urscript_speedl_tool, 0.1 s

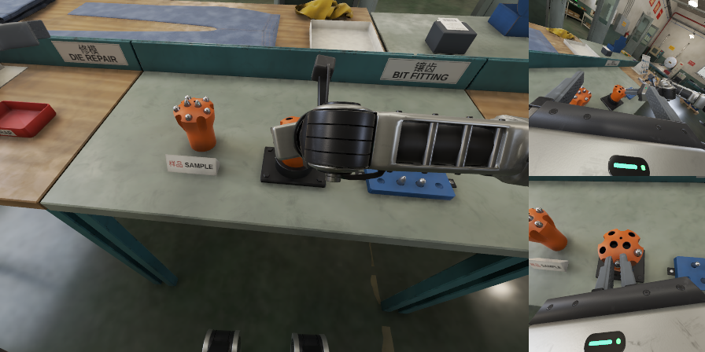R 65 304 330, -4 66 75, 98 -12 15, 13. L -279 120 307, 84 7 53, 53 -27 -80, 110. Base. Camera 450, 0 79 61, 100 0 0

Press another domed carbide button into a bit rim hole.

speedl(in_tool([-0.020, 0.010, 0.046, 0.00, 0.00, 0.00]), a=5) # right
rq_move(239) # right
speedl(in_tool([0.000, 0.000, 0.000, 0.00, 0.00, 0.00]), a=5) # left
rq_move(0) # left
set_base([0.000, 0.000, 0.00])
